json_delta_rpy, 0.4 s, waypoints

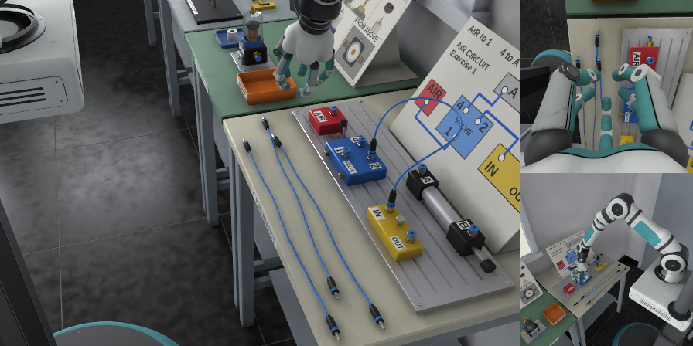R 579 191 175, -6 30 -95, 58 -76 -28, 40, tips 0 -27 146, 26 -9 146, 17 23 147, -17 23 147, -27 -8 146. Base. Camera 206 -770 771, 22 74 -64, 96 -29 0

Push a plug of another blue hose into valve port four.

{"arm": {"position": {"x": -16.4, "y": 21.9, "z": -65.5}, "rotation": {"roll": 12.9, "pitch": 12.7, "yaw": -16.7}, "thumb": {"thumb_x": 0.0, "thumb_y": -0.1, "thumb_z": 0.0}, "index": {"index_x": 0.3, "index_y": 0.5, "index_z": 0.0}, "middle": {"middle_x": 0.0, "middle_y": 0.1, "middle_z": 0.0}, "ring": {"ring_x": 0.0, "ring_y": 0.1, "ring_z": 0.0}, "little": {"little_x": 0.4, "little_y": 0.1, "little_z": -0.1}}, "base": {"forward": 0.0, "left": -0.1, "turn_left": 0.0}}
